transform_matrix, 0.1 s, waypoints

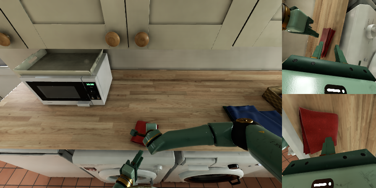R 402 -42 974, 60 5 -80, 80 0 60, 0. L 286 2 945, 84 -47 -27, -31 0 -95, 38. Base. Head 0 46. Camera 99 0 1583, 70 0 -72, 0 -100 0
right matrix: -0.030 0.802 0.596 0.402 0.999 -0.001 0.052 -0.042 0.042 0.597 -0.801 0.974; gripper: 0.000
left matrix: -0.451 -0.312 0.836 0.286 -0.880 -0.002 -0.475 0.002 0.149 -0.950 -0.274 0.945; gripper: 0.038
base: 0.000 0.000 0.000
head: 0.001 0.799

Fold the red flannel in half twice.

right matrix: -0.017 0.826 0.564 0.411 1.000 0.003 0.025 -0.030 0.019 0.564 -0.825 0.954
left matrix: -0.456 -0.276 0.846 0.283 -0.880 -0.001 -0.475 -0.001 0.132 -0.961 -0.242 0.934
head: 0.001 0.804
